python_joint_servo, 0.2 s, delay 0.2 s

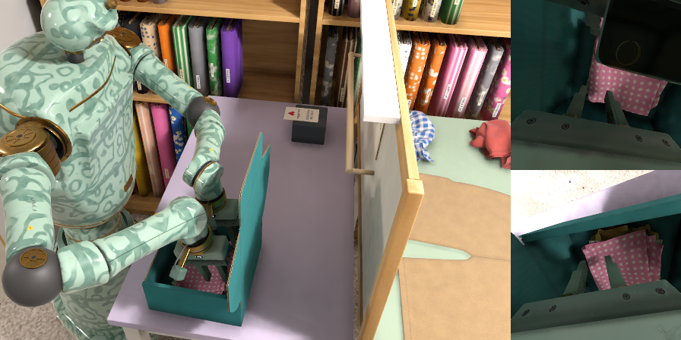R joints 103 64 -105 120 -130 80 129, 481 -276 75, 23 6 -97, -97 3 -23, 33. L joints 79 -18 -76 67 87 -114 24, 482 -176 75, 22 -8 -97, -97 2 -22, 34. Torso joints 249. Base. Camera 671 -868 944, -12 74 -66, 99 17 0
right.servo_j([1.800, 1.110, -1.841, 2.102, -2.265, 1.397, 2.251])
right.gripper.move(0.033)
left.servo_j([1.375, -0.316, -1.321, 1.174, 1.518, -1.988, 0.424])
left.gripper.move(0.034)
torso.move(0.249)
base.move(0.000, 0.000, 0.000)

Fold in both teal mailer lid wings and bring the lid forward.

right.servo_j([1.806, 1.128, -1.833, 2.145, -2.334, 1.390, 2.295])
right.gripper.move(0.041)
left.servo_j([1.388, -0.302, -1.341, 1.230, 1.473, -1.990, 0.460])
left.gripper.move(0.041)
